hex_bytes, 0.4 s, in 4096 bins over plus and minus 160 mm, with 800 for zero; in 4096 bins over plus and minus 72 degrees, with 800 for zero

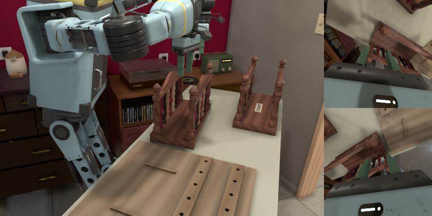R 85 278 916, 0 100 0, -57 0 -82, 46. L 188 279 1259, 1 100 -1, -8 -1 -100, 46. Base. Camera 585, 1 42 91, 100 -2 0

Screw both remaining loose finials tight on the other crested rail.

8F87CE8518007FA39094C8E484781480B80B35794B800800800
